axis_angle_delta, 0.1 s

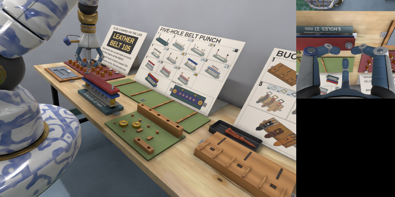R 410 278 124, 0 0 -100, 50 86 0, 30, tips 0 -23 132, 20 11 132, -20 11 132. Base. Camera 29 -448 386, 66 61 -44, 71 -69 10

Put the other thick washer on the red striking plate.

position: 2.9 -3.6 0.6; rotation: -0.13 0.95 -0.28 0.2; gripper: 3.0; thumb: 0.0 0.0 0.0; index: 0.0 0.0 0.0; middle: 0.0 0.0 0.0
base: 0.0 0.0 0.0
